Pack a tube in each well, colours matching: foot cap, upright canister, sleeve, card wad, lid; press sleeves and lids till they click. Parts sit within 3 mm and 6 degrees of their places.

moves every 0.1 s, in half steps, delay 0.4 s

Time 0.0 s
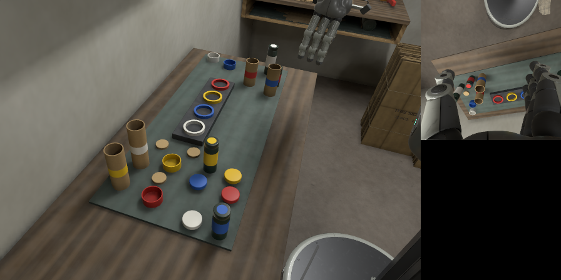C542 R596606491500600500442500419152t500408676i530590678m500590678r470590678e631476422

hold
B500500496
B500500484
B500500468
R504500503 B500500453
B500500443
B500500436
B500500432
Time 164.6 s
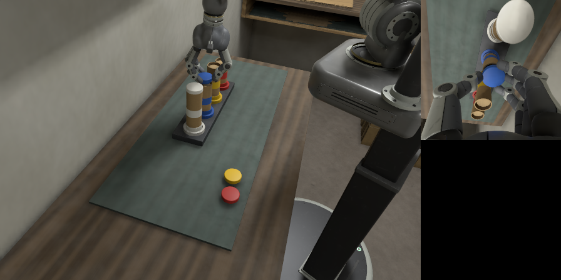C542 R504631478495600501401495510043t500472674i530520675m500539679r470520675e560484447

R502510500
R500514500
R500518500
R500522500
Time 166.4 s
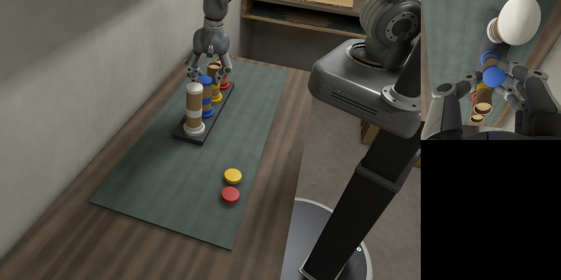C542 R504634478494600501401494510047t500471674i530521675m500541679r470521675e558485448

R500466500i500513502m500502500r500512502
R502456498500502500500i500503501m500496500r500503501
R515450484m500493500
R528448468498502498500m500494500
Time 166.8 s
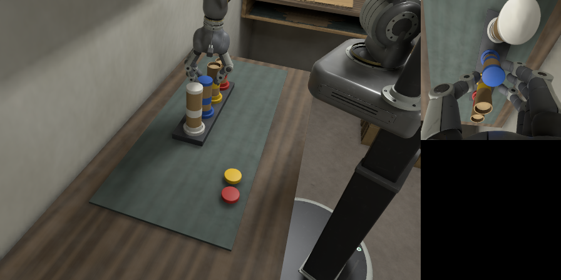C542 R504633478494600501401494510061t500463674i530533676m500548678r470533676e559485448

R538456452t500499500
R541470438500502498500
R541490424
R539508413501502496500
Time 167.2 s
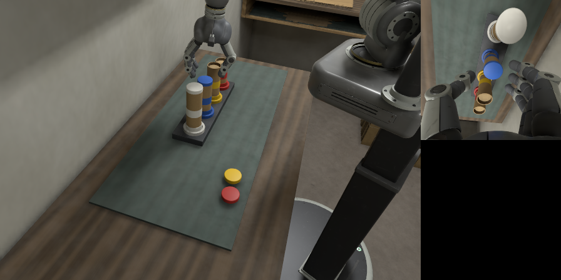C542 R505624477494600501401494511071t500454676i530546678m500549678r470545678e566480445

R535526409
R531540408498500498500e494506465
R527552409
R521558412498498498500
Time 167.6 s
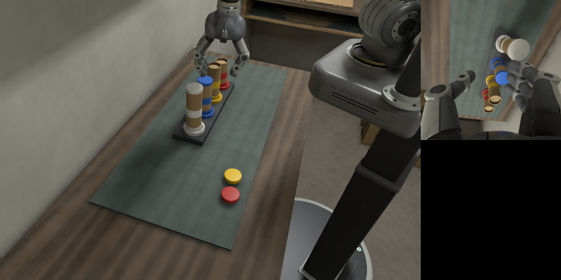C542 R514617463495600501401495512068t500454676i530545678m500545678r470545678e579474440

R516564415
R512568417498498498500
R511570419
R509572420498498500500
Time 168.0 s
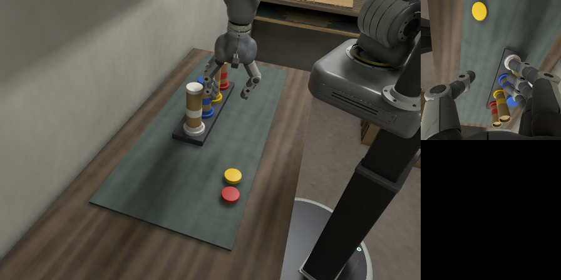C542 R521625443497600501401497513068t500454676i530545678m500545678r470545678e578475433

R506574424498498500500
R508574428498498500500
R506568436498498500500
R504560450
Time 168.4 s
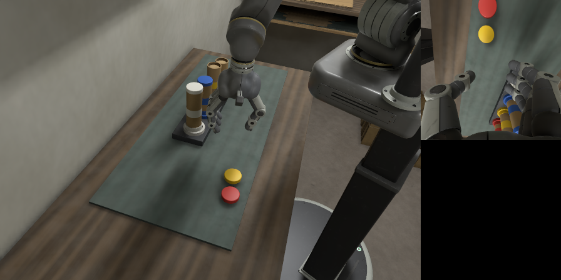C542 R524641424499600501401499512068t500454676i530545678m500545678r470545678e567482422

R500544474498498500500
R499528492
R500512500
hold
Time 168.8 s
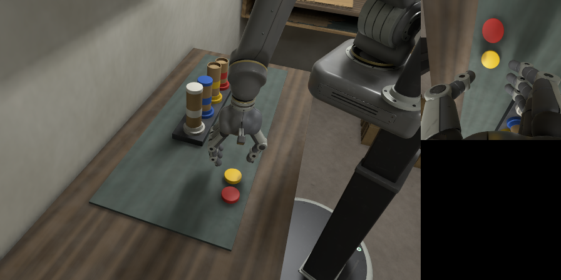C542 R526657408500600501401500510068t500454676i530545678m500545678r470545678e556494411

hold
hold
R502516502t500504500i500496500m500496500r500496500
R502532502t500512500i500488500m500488500r500488500
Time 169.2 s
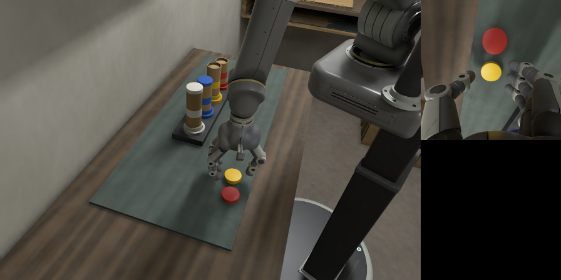C542 R526664404500600500400500510068t500454676i530545678m500545678r470545678e550499408

R500530502t500512500i500488500m500488500r500488500
R498520500t500511500i500488500m500488500r500488500
R500508500t500504499i500498499m500498499r500498499
Rt500505499i500498499m500498499r500498499
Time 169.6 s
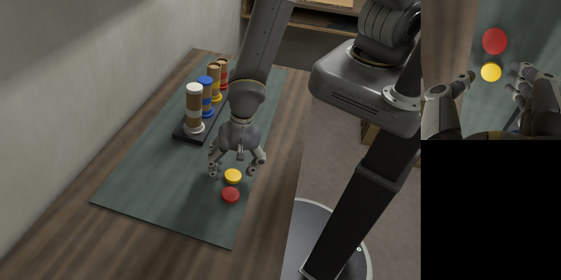C542 R526665405500600500400500509067t500454676i530544678m500544678r470545678e549500409

R500502500t500507498i500499499m500496499r500499499
hold
Rt500507499i500497500m500494499r500497500
Rm500493499
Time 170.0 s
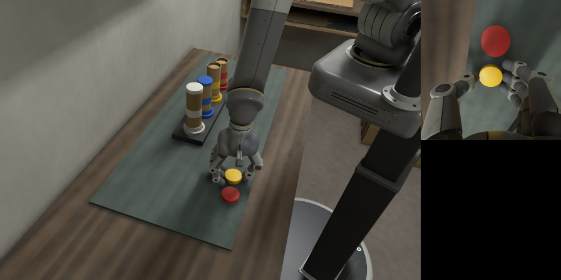C542 R526670405500600500400500510047t500464676i530532678m500534679r470532678e546504409

hold
Rt500507499m500492499
R500500500t500510498i500497500m500490499r500497500
R500486500t500518494i500493498m500485497r500493498
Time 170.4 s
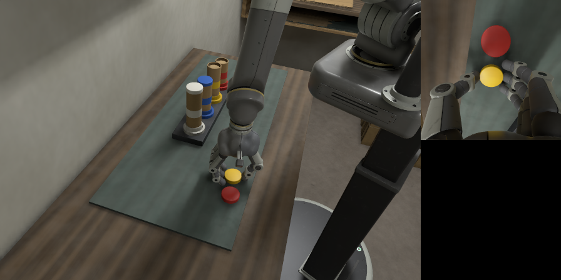C542 R526670405500600500400500510046t500466675i530530677m500535678r470530677e546504409

R501470504500502500500t500527491i500488497m500480495r500488497
R500458524t500525491i500490497m500478494
R500450547t500524491i500491498m500472493r500492498
R499442567500502502500t500524491i500492498m500469492
R499440581
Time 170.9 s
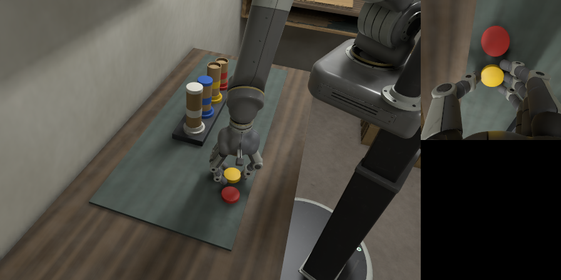C542 R526668405500600500400500510045t500469675i530525677m500537679r470525676e546503409

R502440587502502500500m500468491
R500440589502502500500
R497442591
R499446593500502500500
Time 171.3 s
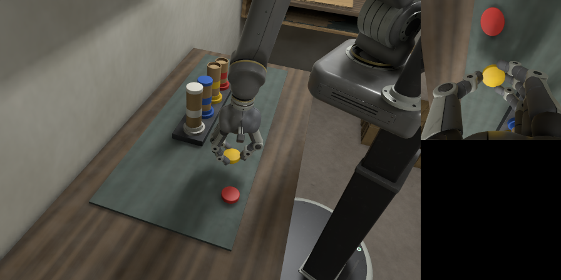C542 R526656416499600500401499511044t500472674i530520676m500539679r470519675e553493417

R497448595
R495450594502502502500
R492452596
R490456598e528486529
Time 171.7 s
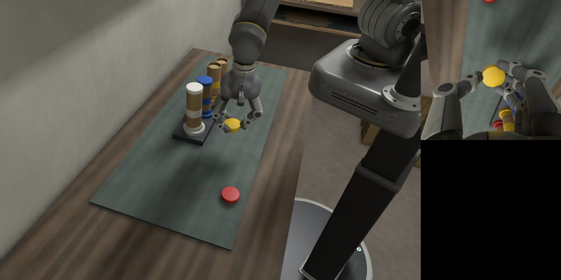C542 R526643436498600500401498512043t500472674i530520676m500539679r470519675e562483430

R483460601
R480466600502500500500
R475474601502500502500
R471480601502498502500
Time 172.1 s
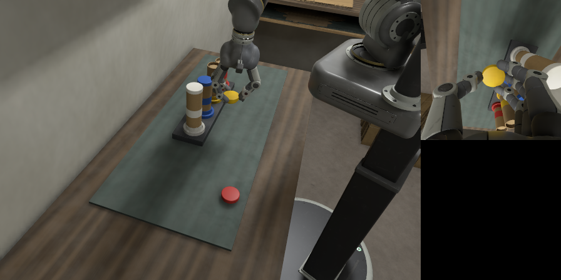C542 R524632458496600500401496513043t500472674i530520676m500539679r470519675e572477442

R468488596
R467494590502498500500
R473502577502498502500
R480510562502498502500
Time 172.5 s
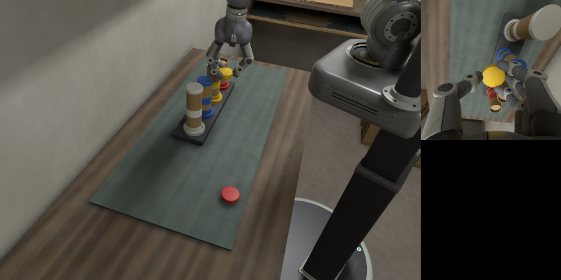C542 R519625480495600500401495513043t500472674i530520676m500539679r470519675e574476449

R488516535502498502500
R494518509
R498512498
R500504498500498500500
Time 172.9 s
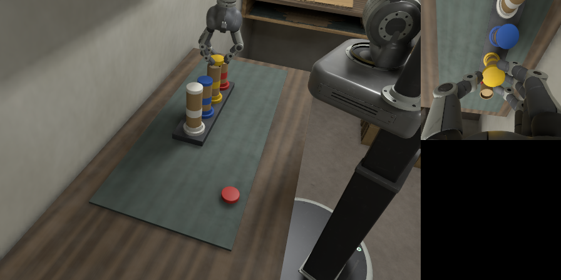C542 R513624499495600500401495511043t500472674i530520676m500539679r470519675e569480458

hold
hold
R502502500
R502506500
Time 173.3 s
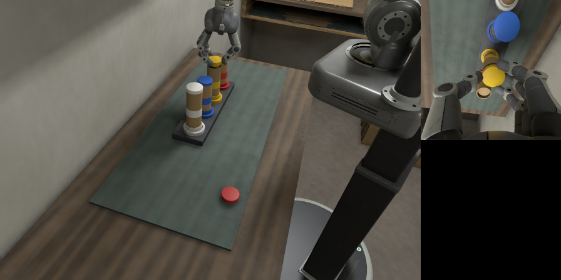C542 R512627502494600501401494510043t500472674i530520676m500539679r470519675e565483461

R500510500
R500512500
R500518500
R500524500
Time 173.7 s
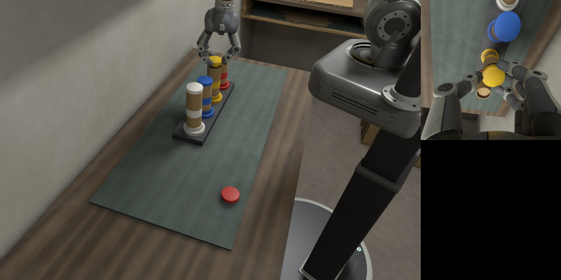C542 R512628502494600501401494509043t500472674i530520676m500539679r470519675e565483461

R500524500t500523492
R502528500t500526490i500494498m500475494r500495499
R502528500
hold
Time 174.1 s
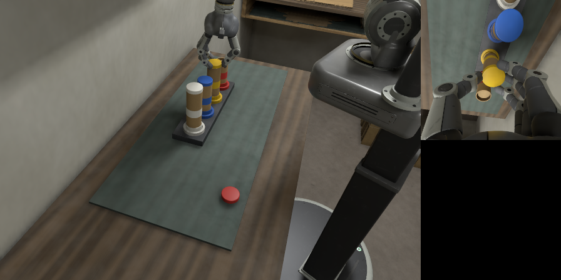C542 R512630502494600501401494509043t500472674i530520676m500539679r470519675e563484462

R500528500
hold
R500524500t500518494i500495499m500480496r500496499
R500512500t500506499i500498500m500493500r500499500
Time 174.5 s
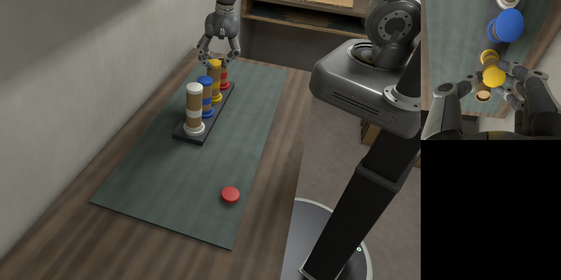C542 R512631502493600501401493509043t500473674i530521675m500540679r470519675e563484463

R500500500t500499500i500501500m500501500r500501500
R500500500t500498500i500502500m500502500r500502500
R500500500t500497500i500503500m500503500r500503500
Rt500496500i500504500m500504500r500505500
Rt500486501i500519502m500511499r500521502
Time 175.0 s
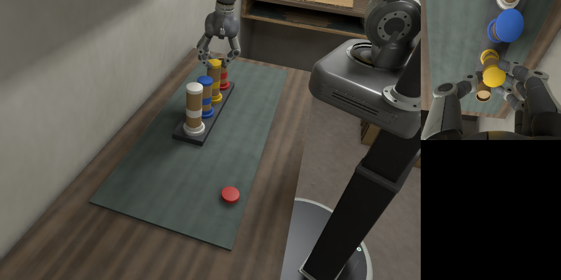C542 R512630502493600501401493509045t500472674i530521676m500540679r470520676e564484463

R500490500t500485501i500525502m500512499r500527502
R500478500t500487501i500522502m500506499r500524502
R500474500i500508501m500499500r500509501
R503474496m500494499r500500501e513488484
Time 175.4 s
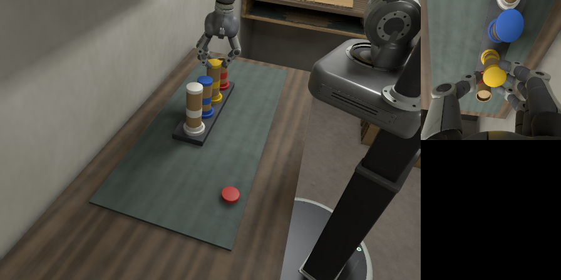C542 R512630502494600500401494509053t500468674i530525675m500545679r470523675e564484462

R508472473i500497500m500493500r500497500
R516474442i500498500m500494500
R522480416500500498500
R526490401
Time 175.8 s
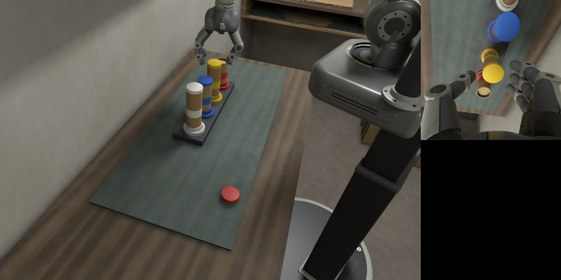C542 R512626502494600501401494509074t500455675i530547678m500552678r470548678e566482461

R527502397498498498500
R525512397
R525518397
R523524396501500496500
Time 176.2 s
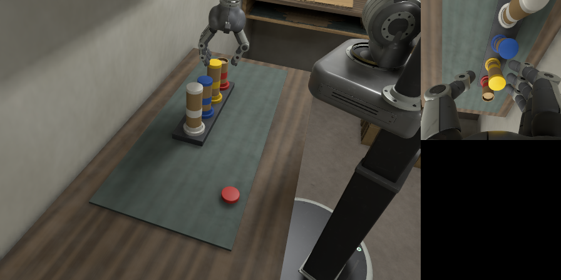C542 R516621488494600501401494509068t500454675i530545678m500545678r470545678e572477454

R517528397
R511534398
R508538400
R506542400498500498500
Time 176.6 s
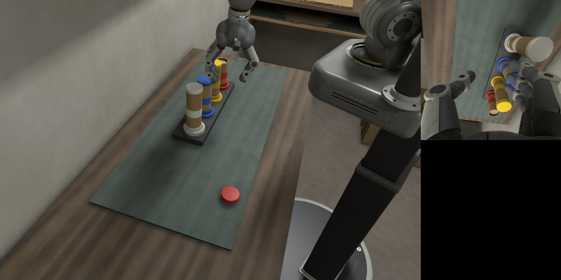C542 R522624464495600501400495509067t500454675i530545678m500545678r470545678e578474445

R502544401
R500546403e463526443
R500546403498500500500e465530440
R500546403e467534440
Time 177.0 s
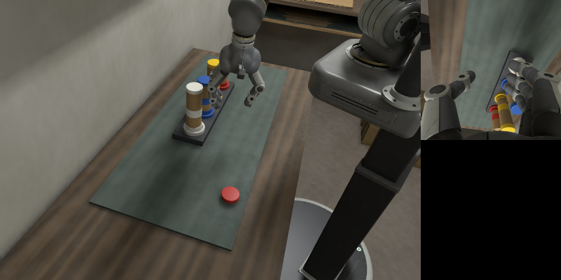C542 R524632442497600501400497509067t500454675i530545678m500545678r470545678e575476436

R497548404498502500500e467538440
R497550406e470540438
R499552405498500498500e474544435
R499552407e478548436
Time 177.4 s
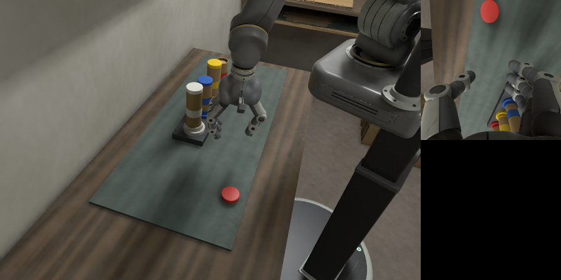C542 R524642420498600501400498509067t500454675i530545678m500545678r470545678e566482423

R499550421e481546444
R498544437498500500500e483540457
R500536465e482530477
R499526492e483520493
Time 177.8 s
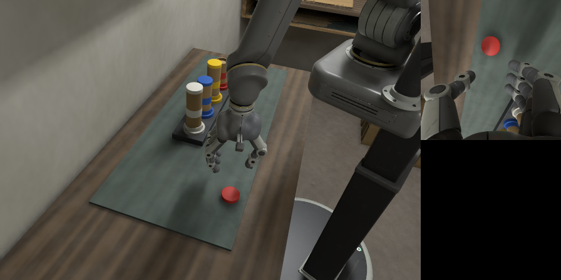C542 R524654398500600501400500510067t500454675i530545678m500545678r470545678e560491408

R500512502
hold
hold
hold
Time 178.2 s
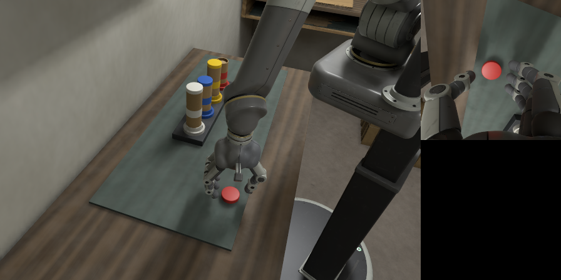C542 R523663387501600501400500510067t500454675i530545678m500545678r470545678e556501397

hold
hold
R500518500t500508500i500492500m500492500r500492500
R500534500t500512500i500488500m500488500r500488500
R500530500t500512500i500488500m500488500r500488500
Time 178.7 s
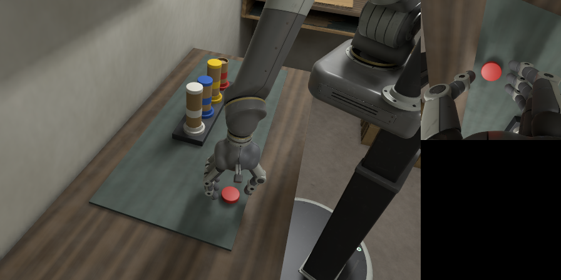C542 R523664387500600500400500510067t500454675i530545678m500545678r470545678e555502397

R500518500t500501500i500499500m500499500r500499500
R502508500t500504499i500498499m500498499r500498499
Rt500506499i500497499m500496499r500497499
Rt500508498
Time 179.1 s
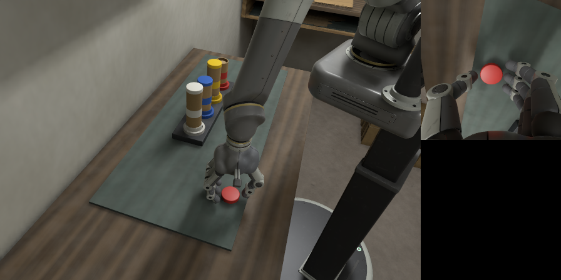C542 R523669387500600500400500510052t500461676i530537678m500537678r470537678e552505396

Rt500507499
Ri500497500m500494499r500498500
Rm500493499r500498500
Rm500492499r500498500
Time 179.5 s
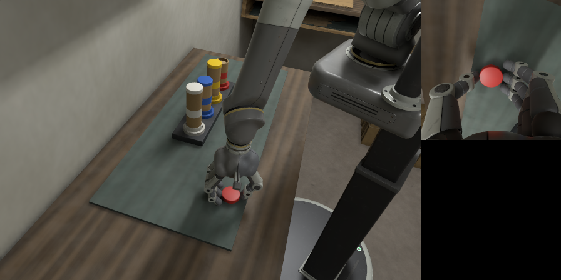C542 R523670387500600500400500510047t500465675i530533677m500535678r470533677e551507396

Rt500506499r500498500
R500496500t500509498i500498499m500491498r500497499
R500474500t500518495i500493498m500486497r500493498
R499450506t500526491i500488497m500480495r500489497
R501434531
R502432559500498500500t500524491i500492498m500474493r500492498
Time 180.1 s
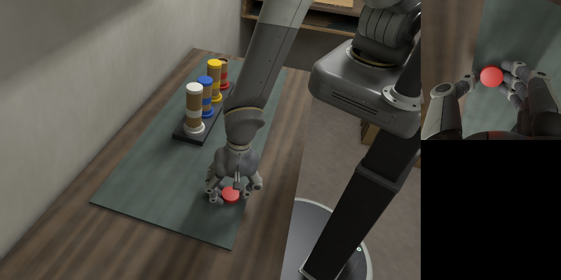C542 R523670387500600500400500510046t500466675i530529677m500535678r470530677e551507396

R499440583500498502500i500493498m500470492r500494499
R499448595t500523491
R502456598i500494499
R502460600
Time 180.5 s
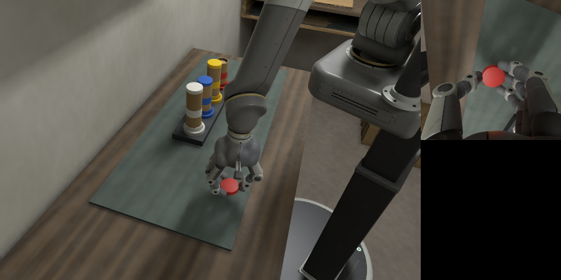C542 R523661390500600500400500510044t500472674i530522675m500539679r470522675e556499400

R502462602502500500500
R500462601
R500462601502502500500
R499462603
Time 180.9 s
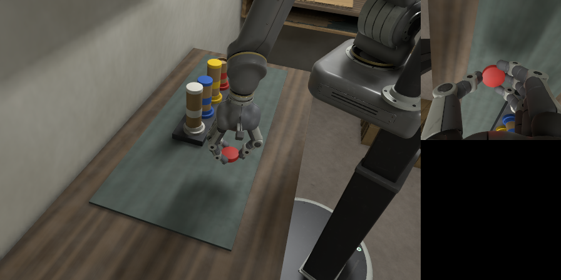C542 R523649410499600500400499509043t500472674i530520675m500538679r470520675e561488416

R499464603500504502500
R502464602
R500464601502506500500
R498466601502508500500
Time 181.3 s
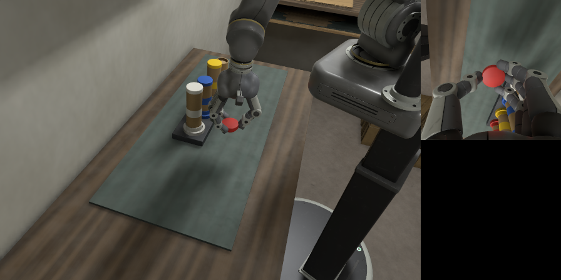C542 R523640432498600500400498509043t500472674i530520676m500538679r470520675e566481431

R495466603502508500500
R495466605502508500500
R495466603502508500500e508498524
R495470603502508500500e504500523
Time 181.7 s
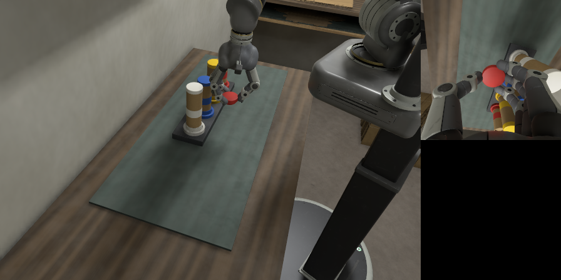C542 R523632455497600500401497513043t500472674i530520676m500538679r470520675e573476443

R495474603502508502500e497504528
R495478607502508502500
R494484609
R495496607
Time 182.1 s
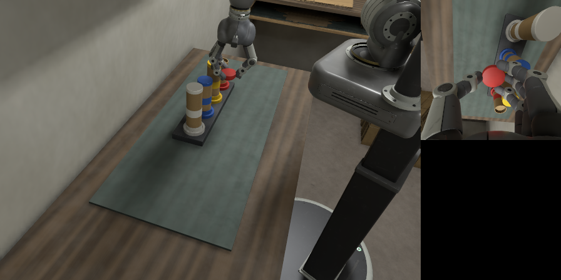C542 R522624478496600500402496519043t500472674i530520676m500538679r470520675e576475450

R493516604
R494538596502496502500
R496558574502490502500t500523492m500469491
R498566548502486502500
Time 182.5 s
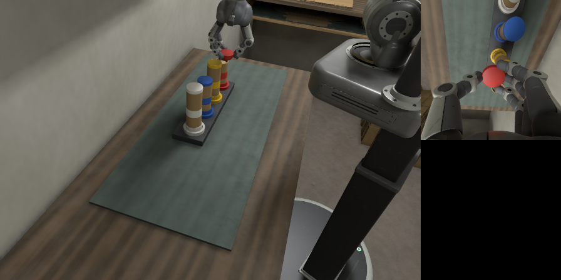C542 R521619502495600501403495523043t500472674i530520676m500538679r470520675e575477458

R496552522502484502500
R497530504502484502500
R501512496
hold
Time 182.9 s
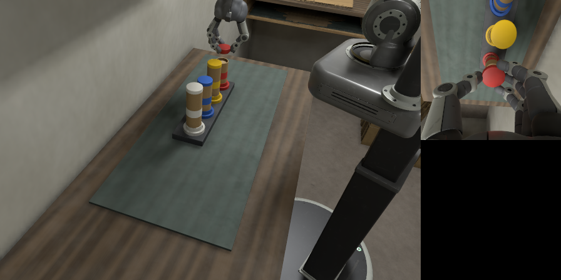C542 R520627523495600501402495520043t500472674i530520676m500538679r470520675e567485471

hold
hold
R498504500
R498508500
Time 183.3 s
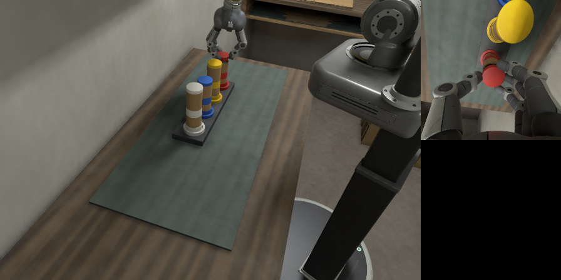C542 R520634526494600500401494510043t500472674i530520676m500538679r470520675e564489477

R500510500
R500512500
R500518500
R500522502
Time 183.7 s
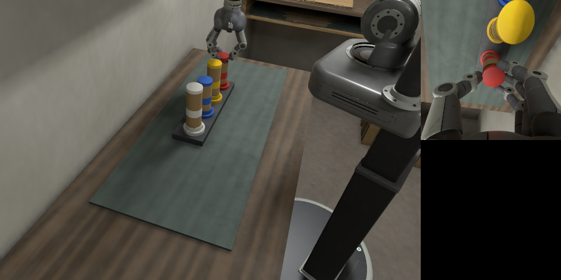C542 R520635525493600501401493510043t500472674i530520676m500538679r470520675e564489477

R500524500
R502528500
R500528500t500525491m500475495
hold
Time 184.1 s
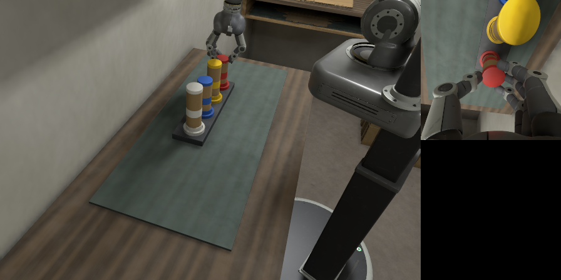C542 R519638526493600501401493510043t500472674i530520675m500538679r470520675e562490478

hold
R500512500t500512496i500497499m500487498r500498499
R500500500t500499500i500499500m500499500r500499500
R500500500t500498500i500501500m500501500r500501500
R500500500t500497500i500502500m500502500r500503500
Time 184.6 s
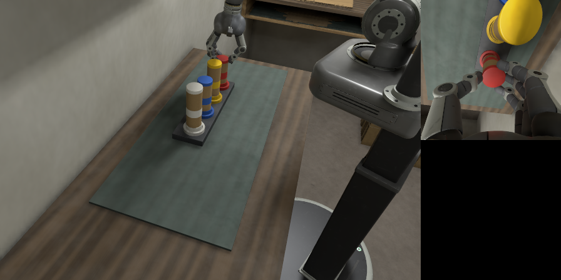C542 R520638526493600501401493510043t500472674i530520675m500539679r470520675e562491479

Rt500497500i500504500m500503500r500504500
R500498500t500492501i500514501m500507499r500514501
R500490500t500483501i500526502m500516499r500526502
R500478500t500476501i500539501m500525498r500535502
